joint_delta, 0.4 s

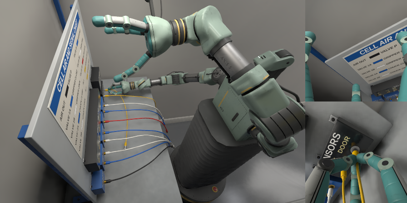R joints 32 46 -28 74 14 -12 -135, 715 -460 922, 99 0 -13, -13 0 -99, 0, tips 0 -6 145, 8 4 145, -8 4 146. L joints 139 11 -95 66 -138 81 -51, 653 40 1537, 98 0 -17, 0 -100 0, 142, tips 0 82 147, 71 -41 147, -71 -41 147. Torso joints 360. Base. Camera 639 404 1732, -19 -65 -74, -98 20 8

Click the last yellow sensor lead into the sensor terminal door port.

R530487481462497519493551t500532473i461477455m540477454 L497499500495500497498500 B500500500
